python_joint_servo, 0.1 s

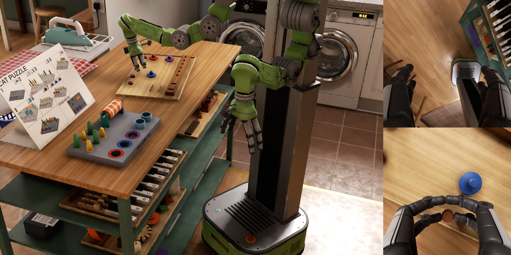R joints 63 21 28 52 118 139 -11, 269 -640 34, -20 6 -98, 29 96 0, 0, tips 18 -9 130, 18 4 130, -18 19 130, -18 -17 130. L joints 18 -33 94 57 75 -164 146, 424 308 176, 0 0 -100, 0 -100 0, 126, tips 18 74 147, 18 -74 147, -18 -74 147, -18 74 147. Torso joints 779. Base. Camera 1307 1260 1016, -49 -69 -53, -82 58 1
right.servo_j([1.092, 0.359, 0.483, 0.907, 2.057, 2.425, -0.195])
right.gripper.move(0.000)
right.move_thumb(0.018, -0.009, 0.130)
right.move_index(0.018, 0.004, 0.130)
right.move_middle(-0.018, 0.019, 0.130)
right.move_ring(-0.018, -0.017, 0.130)
left.servo_j([0.316, -0.571, 1.646, 0.988, 1.301, -2.867, 2.556])
left.gripper.move(0.126)
left.move_thumb(0.018, 0.074, 0.147)
left.move_index(0.018, -0.074, 0.147)
left.move_middle(-0.018, -0.074, 0.147)
left.move_ring(-0.018, 0.074, 0.147)
torso.move(0.779)
base.move(0.000, 0.000, 0.000)

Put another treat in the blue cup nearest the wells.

right.servo_j([1.072, 0.361, 0.505, 0.895, 2.039, 2.444, -0.236])
right.move_thumb(0.018, -0.008, 0.130)
right.move_index(0.018, 0.001, 0.129)
right.move_middle(-0.018, 0.017, 0.130)
right.move_ring(-0.018, -0.015, 0.129)
left.servo_j([0.316, -0.570, 1.645, 0.988, 1.300, -2.867, 2.555])
